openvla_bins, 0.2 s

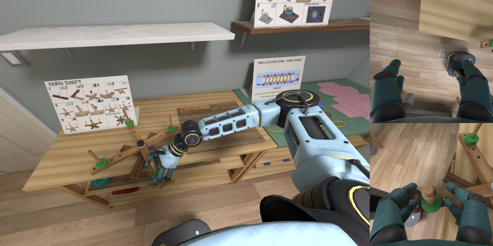R -120 188 476, -63 70 34, -39 -66 64, 53, tips 19 -35 131, 19 35 131, -19 35 131, -19 -35 131. L -612 136 296, 0 69 72, 94 -24 23, 112, tips 19 66 131, 19 -66 131, -19 -66 131, -19 66 131. Base. Head -19 46. Camera 592, 0 -69 -73

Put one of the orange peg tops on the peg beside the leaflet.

136 124 128 128 128 128 121 128 128 128 128 128 128 128 128 128 128 128 128 128 128 128 128 128 128 255 128 128 128 128 128 128 128 128 128 128 128 128 128 128 128 128 128
